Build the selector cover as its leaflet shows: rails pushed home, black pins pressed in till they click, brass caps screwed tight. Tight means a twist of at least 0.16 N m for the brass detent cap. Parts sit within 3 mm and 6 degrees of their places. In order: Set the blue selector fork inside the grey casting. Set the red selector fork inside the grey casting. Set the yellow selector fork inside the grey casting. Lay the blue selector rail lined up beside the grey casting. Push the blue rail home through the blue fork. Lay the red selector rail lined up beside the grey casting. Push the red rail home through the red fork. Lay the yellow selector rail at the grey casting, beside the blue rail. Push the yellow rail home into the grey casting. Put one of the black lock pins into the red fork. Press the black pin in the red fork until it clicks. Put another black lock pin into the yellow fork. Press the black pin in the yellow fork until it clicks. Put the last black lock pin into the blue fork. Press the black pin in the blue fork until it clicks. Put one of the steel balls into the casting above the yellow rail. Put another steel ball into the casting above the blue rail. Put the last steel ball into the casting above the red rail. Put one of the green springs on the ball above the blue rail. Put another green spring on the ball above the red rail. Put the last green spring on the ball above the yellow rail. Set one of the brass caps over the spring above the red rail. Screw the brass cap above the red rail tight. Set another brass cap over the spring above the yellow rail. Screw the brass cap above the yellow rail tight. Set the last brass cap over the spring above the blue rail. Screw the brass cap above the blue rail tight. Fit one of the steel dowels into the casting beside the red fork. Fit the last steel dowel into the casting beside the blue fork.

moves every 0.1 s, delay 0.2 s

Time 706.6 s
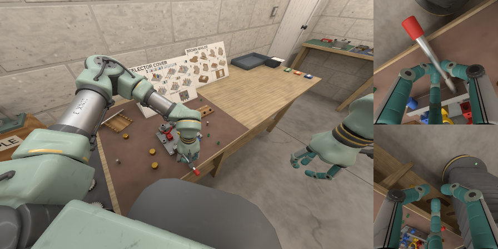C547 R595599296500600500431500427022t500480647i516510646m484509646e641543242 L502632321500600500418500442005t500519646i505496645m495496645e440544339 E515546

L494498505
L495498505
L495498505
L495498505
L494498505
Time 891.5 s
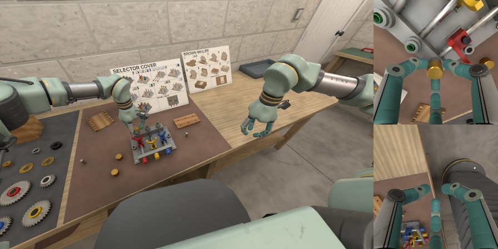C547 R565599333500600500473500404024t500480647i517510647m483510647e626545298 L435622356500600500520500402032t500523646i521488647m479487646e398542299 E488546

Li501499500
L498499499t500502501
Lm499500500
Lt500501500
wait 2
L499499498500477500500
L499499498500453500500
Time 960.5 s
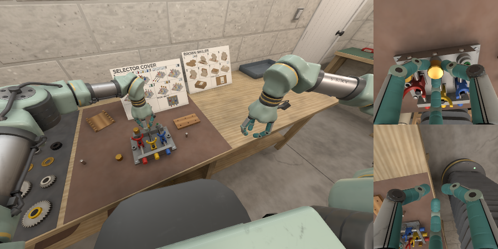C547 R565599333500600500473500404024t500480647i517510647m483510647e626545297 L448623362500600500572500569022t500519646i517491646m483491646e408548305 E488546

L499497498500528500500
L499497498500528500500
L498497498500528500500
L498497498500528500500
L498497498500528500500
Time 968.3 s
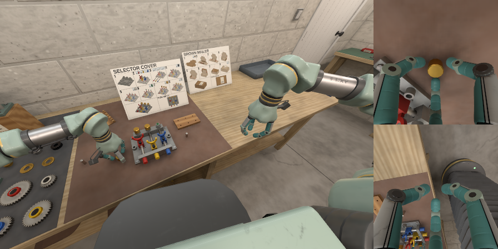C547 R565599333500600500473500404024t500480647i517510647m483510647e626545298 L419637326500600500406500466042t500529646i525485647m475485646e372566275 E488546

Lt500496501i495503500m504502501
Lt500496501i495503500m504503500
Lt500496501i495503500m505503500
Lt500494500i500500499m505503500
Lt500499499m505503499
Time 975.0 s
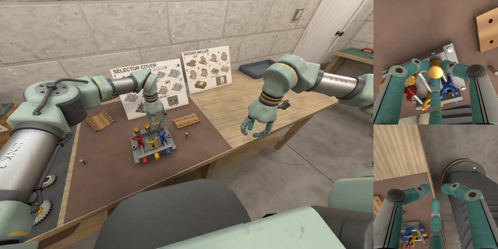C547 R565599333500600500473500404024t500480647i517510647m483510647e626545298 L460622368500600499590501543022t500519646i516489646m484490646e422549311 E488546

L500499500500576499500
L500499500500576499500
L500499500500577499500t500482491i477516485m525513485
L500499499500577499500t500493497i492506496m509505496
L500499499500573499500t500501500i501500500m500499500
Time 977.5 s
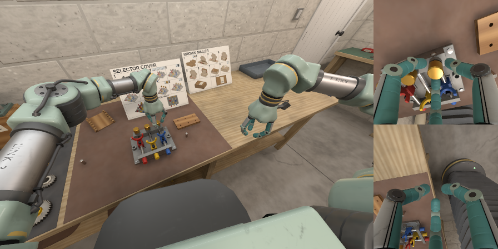C547 R565599333500600500473500404024t500480647i517510647m483510647e626545298 L460622368500600500576500565036t500526647i522487646m478487646e422549310 E488546

L499499498500423501500
L499499498500423501500
L499499498500422500500
L499499498500422500500
L500498498500422500500e501512501
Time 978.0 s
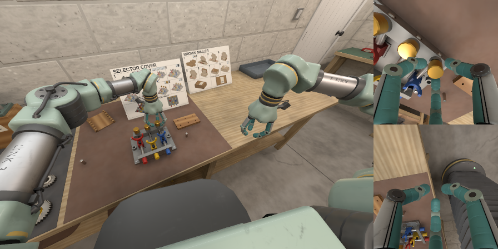C547 R565599333500600500473500404024t500480647i517510647m483510647e626545298 L460622368500600500480500598036t500526647i522487646m478487646e421551310 E488546

L499499498500423501500
L499499498500423500500
L499499499500423500500
L499499499500423500500
L500499498500422501500
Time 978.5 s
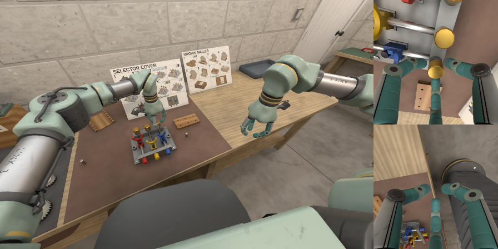C547 R565599333500600500473500404024t500480647i517510647m483510647e626545298 L460622368500600500404500529036t500526647i522487646m478487646e420555310 E488546

L500498498500422501500t500495500i497502500m503502500
L500498498500423500500
L499499498500436500500t500495500m503502501
L499499499500458500500t500495500i497502500m503502500
Lt500500499i497502500m504502500
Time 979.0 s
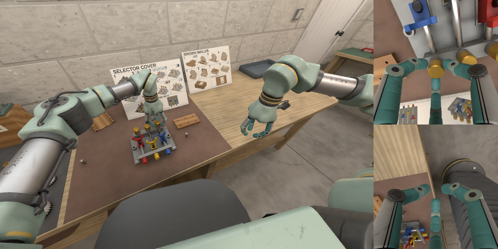C547 R565599333500600500473500404024t500480647i517510647m483510647e626545298 L460622368500600500429500429030t500522647i520488646m480489646e420558310 E488546

Lt500501500i497502501m505502500
Lt500494498i495503498m505503498
Lt500483493i484509491m516509491
L499499498501504500500t500479490i478512486m522512486
L499499498501524500500
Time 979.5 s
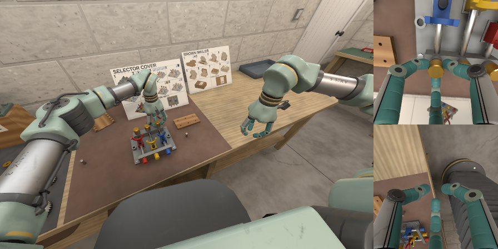C547 R565599333500600500473500404024t500480647i517510647m483510647e626545298 L460622368500600500450499413025t500521647i518490647m483490647e420560310 E488546

L499498498501547500500i480512488m520512487
L499498499500566500500
L499498499500574499500i481513488m521512487
L500498499500577499500
L499498499500577499500t500480491i479514487m522513486
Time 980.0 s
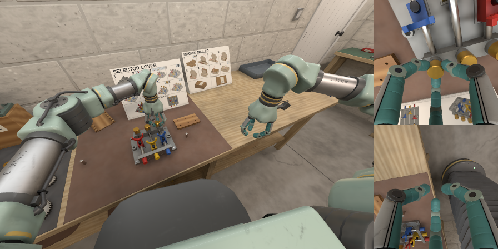C547 R565599333500600500473500404024t500480647i517510647m483510647e626545298 L460622368500600500415500448023t500519646i517489646m483491646e420558310 E488546

L499498499500578500500t500479489i478515485m524514484
L500498499500578500500t500477488i475517483m526515482
L500498499500578500500t500475486i473518480m529517479
L500498499500577500500
L499498499500577499500
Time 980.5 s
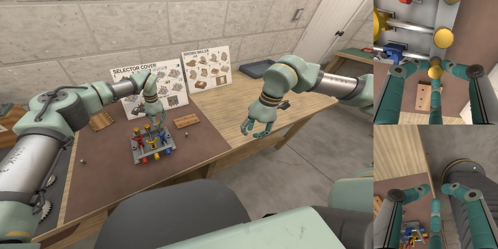C547 R565599333500600500473500404024t500480647i517510647m483510647e626545298 L460622368500600500413500550022t500519646i517490646m484491646e420554310 E488546

L499498499500577499500
L499498499500578499500
L500498499501578500500
L500498499501578500500
L500498499500577500500
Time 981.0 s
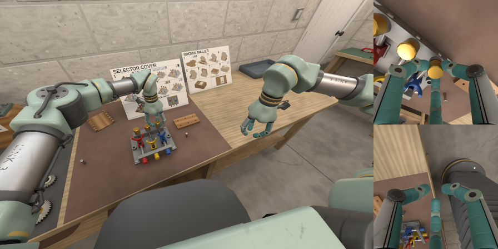C547 R565599333500600500473500404024t500480647i517510647m483510647e626545298 L460623368500600499502501600022t500518646i517489646m483490646e421551311 E488546

L499498499500577500500
L499498499500577500500
L499498499500578499500
L499498499500578499500
L499498499500578499500
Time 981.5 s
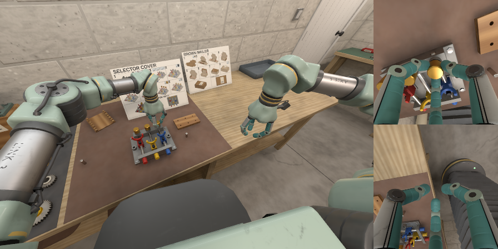C547 R565599333500600500473500404024t500480647i517510647m483510647e626545298 L460623368500600500589501546022t500518646i516489646m483491646e422549311 E488546

L499498499500578500500
L499498499501578500500
L500498499500578500500t500481491i479515486m523514485
L499498499500577500500t500493497i493506496m509505496
L500498499500573500500t500501500i501500500m499500500
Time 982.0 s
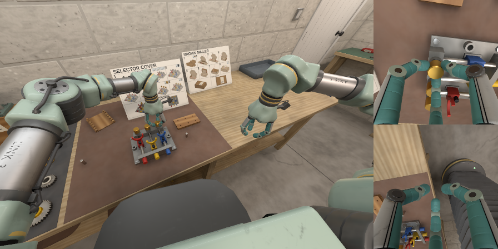C547 R565599333500600500473500404024t500480647i517510647m483510647e626545298 L460623368500600500582500443022t500519646i516489646m483491646e423547311 E488546

L499498499500554500500t500502500i502499500m499499500
Lt500502500i503498500m498498500
Lt500503499i504498500m498497499
Lt500504499m497497499
Li503499500m497498500
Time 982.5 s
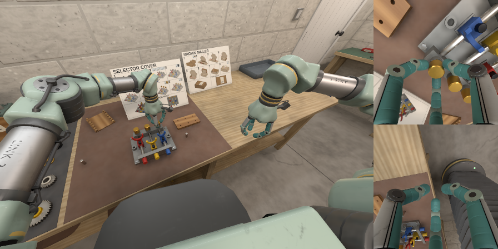C547 R565599333500600500473500404024t500480647i517510647m483510647e626545298 L460622368499600500518500402029t500523647i519488646m480490647e423546311 E488546

Li502500501
L500499498t500501501m499499501
hold
L500499497
hold
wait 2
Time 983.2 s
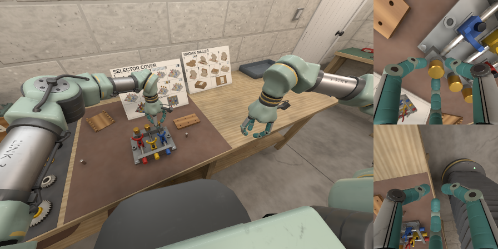C547 R565599333500600500473500404024t500480647i517510647m483510647e626545298 L460622368499600500517500401037t500527647i523487647m477487647e423546311 E488546

L499499498501477499500
L499499498501453499500e499507501
L499499498501432500500
L499499498500425500500
L499498499500423500500
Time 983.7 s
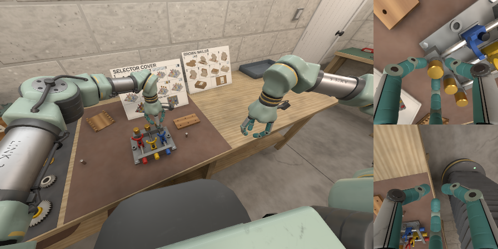C547 R565599333500600500473500404024t500480647i517510647m483510647e626545298 L460623368500600500535500406037t500527647i523487647m477487647e422546310 E488546

L500499498500423500500
L499499498500423500500
L499499498500423500500
L499498499501423500500
L499499498500423500500
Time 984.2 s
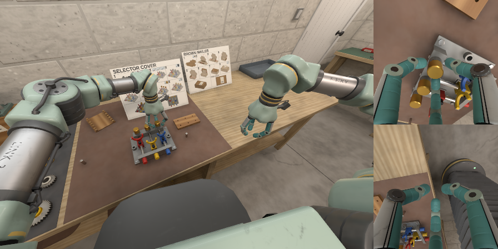C547 R565599333500600500473500404024t500480647i517510647m483510647e626545298 L460622368500600500600500495037t500527647i523487647m477487647e422548310 E488546

L499499498500423500500e501509501
L499499498500423500500
L499499498500423500500
L499498499501423500500
L499498498500422500500
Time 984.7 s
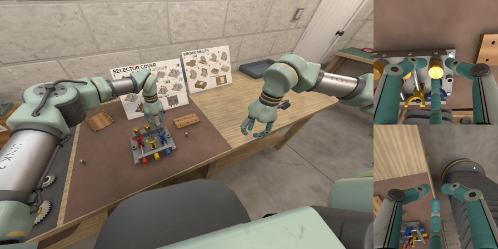C547 R565599333500600500473500404024t500480647i517510647m483510647e626545298 L460622368500600499553500585037t500527647i523487647m477487647e421549310 E488546

L499499498500422500500i500499500
L499500498500422500500i501498500e501512501
L499499498500423501500
L500499499500423500500
L500499498500423500500
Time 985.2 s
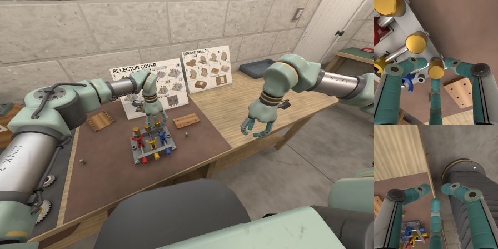C547 R565599333500600500473500404024t500480647i517510647m483510647e626545298 L460622368500600500450500587037t500527647i523487647m477487647e420552310 E488546

L500499499500423500500
L499498498500423500500
L499498498500423500500
L499499498500423500500t500495500i496502500m504502500
L500499498500423500500t500494500i496503500m505503500
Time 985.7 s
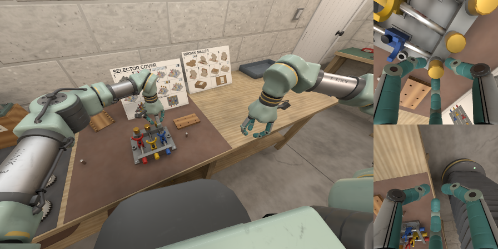C547 R565599333500600500473500404024t500480647i517510647m483510647e626545298 L460622368500600500400500498037t500527647i523487647m477487647e420556310 E488546

L500499498500427500500t500494500i496503500
L499499499500446500500t500494500i495503500m505503500
Lt500497500i495502500m501500500
Lt500500499i498501500
Lt500489495i487507493m513508493
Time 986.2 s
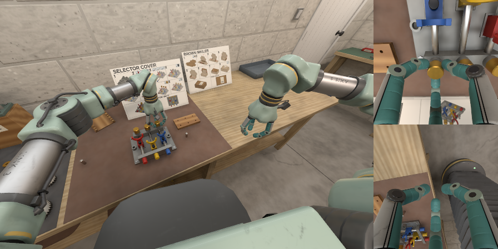C547 R565599333500600500473500404024t500480647i517510647m483510647e626545298 L460622368500600500444500417026t500520648i519490647m481489647e419559310 E488546

Lt500481491i478512487m522514487
Lt500480490i477512485m523515485
Li477512486m522514486
L499498498500504500500
L500498498500524500500i478511487
L500498499500547500500t500482491m522515487
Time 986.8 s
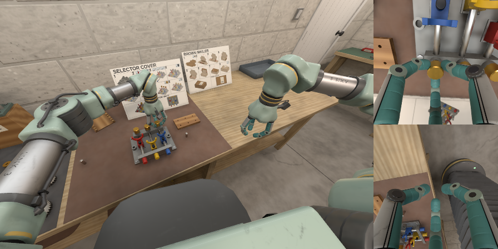C547 R565599333500600500473500404024t500480647i517510647m483510647e626545298 L460623368500600500448500415023t500519646i517491646m483489646e419560310 E488546

L500498499501565500500
L500498499501574500500
L500498498500576500500t500480490i477514486m524514485
L500498499500577500500t500478488i475515483m527515482
L500498499500577500500t500476486i472517480m530517479
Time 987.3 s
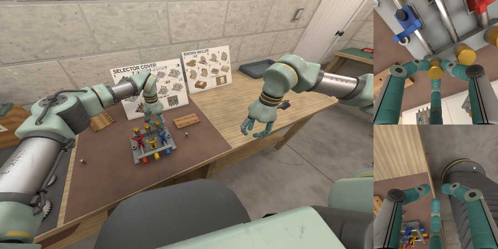C547 R565599333500600500473500404024t500480647i517510647m483510647e626545298 L460623368500600500405500468023t500519646i516490646m482490647e420557310 E488546

L500498498500578499500t500475486i471518479m531517478
L500498498500578499500
L500498498500578499500
L500498498500578500500
L500498498500577500500
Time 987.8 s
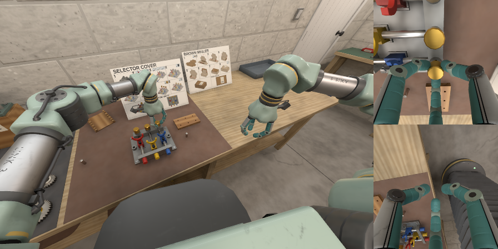C547 R565599333500600500473500404024t500480647i517510647m483510647e626545298 L460623368500600500427500568022t500519646i516490646m483490646e420553310 E488546

L500498497500577500500
L500498497500577500500
L500498497500578500500
L500498497500578500500
L500498497500578500500
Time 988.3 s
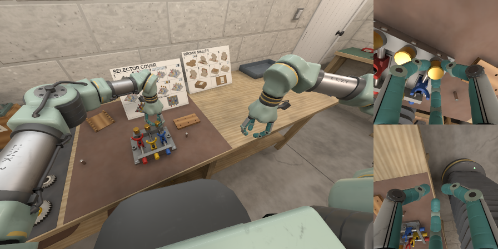C547 R565599333500600500473500404024t500480647i517510647m483510647e626545297 L460623368500600500525500597022t500519646i516490646m483490646e421550310 E488546

L500498497500577500500
L499498497500577500500
L499498497499577500500
L499498497499578500500
L499498497500578500500
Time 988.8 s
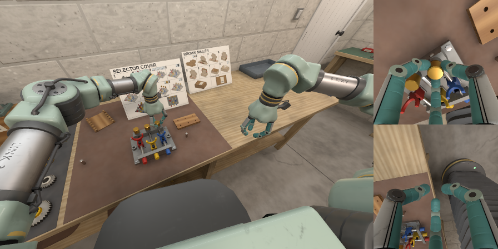C547 R565599333500600500473500404024t500480647i517510647m483510647e626545297 L460623368500600500597500524022t500518646i516490646m483490646e422548310 E488546

L499498498500577500500
L499498498500577500500t500481490i477514485m524514485
L499498498500577500500t500493497i492505496m509505496
L499498498500574500500t500501500i501500500m500499500
L498498498500554500500t500502500i502499500m499499500
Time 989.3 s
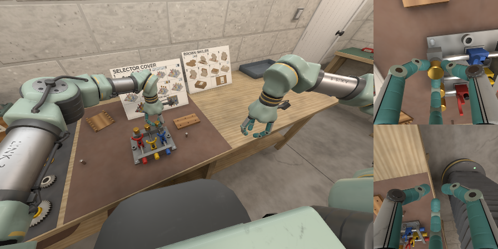C547 R565599333500600500473500404024t500480647i517510647m483510647e626545298 L460623368500600500567500426023t500519646i517490646m483490646e422546310 E488546

L498498498500531500500t500503500i502499500m498499500
Lt500504500i503499500m497498500
Lt500505500i504498500m496498500
Lm497498500
hold
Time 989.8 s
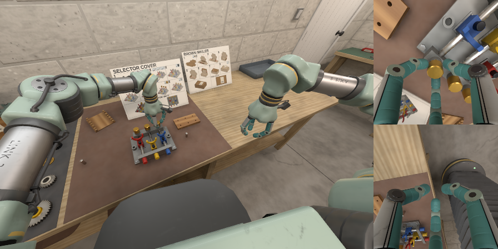C547 R565599333500600500473500404024t500480647i517510647m483510647e626545298 L460623368500600500515500401031t500524647i520488647m479488647e422545310 E488546

L500499499500487500500
L500499499500464500500e502509501
L500499499500442500500
L499499498500429500500
L499498499500424500500
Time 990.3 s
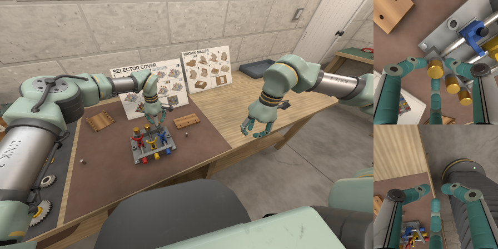C547 R565599333500600500473500404024t500480647i517510647m483510647e626545298 L460623368500600500527500404037t500526647i523487647m477487647e423546310 E488546

L499498498500423500500
L499499497500423500500m498502500
L499500497501423500500
L499499498501423500500
L499499499501422500500
